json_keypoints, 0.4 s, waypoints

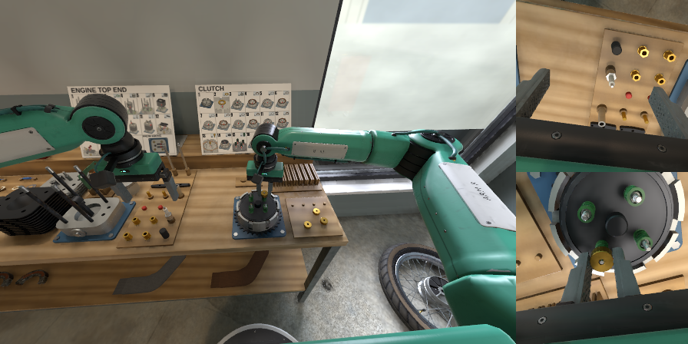R 546 -56 91, 0 -1 -100, 15 99 -1, 24. L 452 250 201, 1 0 -100, 2 100 0, 110. Base. Camera 139 -5 538, 76 -5 -65, -7 -100 0
{"right": {"points": [546.2, -54.9, 211.4, 542.6, -77.1, 91.5, 549.2, -34.0, 91.3]}, "left": {"points": [451.2, 250.2, 321.0, 453.3, 314.7, 200.9, 451.2, 185.1, 201.2]}, "base": [0.0, 0.0, 0.000]}

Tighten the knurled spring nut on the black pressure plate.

{"right": {"points": [546.5, -55.5, 210.5, 532.6, -63.5, 90.6, 559.1, -48.3, 90.4]}, "left": {"points": [451.2, 250.0, 321.1, 453.2, 314.6, 201.0, 451.1, 185.0, 201.2]}, "base": [0.0, 0.1, 0.000]}
